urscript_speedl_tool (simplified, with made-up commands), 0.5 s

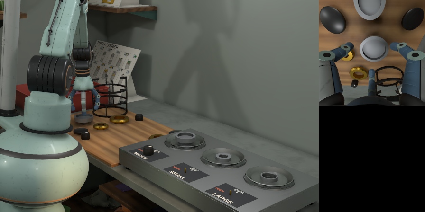R -319 595 1932, 1 100 -1, -13 1 99, 95, tips 0 -56 146, 48 28 146, -48 28 146. Base. Camera 673, 0 29 96, 100 -1 0

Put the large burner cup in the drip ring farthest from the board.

speedl(in_tool([0.007, 0.007, 0.018, 0.00, 0.00, 0.00]), a=5)
rq_move(83)
set_thumb([0.000, 0.000, 0.000])
set_index([0.000, 0.000, 0.000])
set_middle([0.000, 0.000, 0.000])
set_base([0.000, 0.000, 0.000])
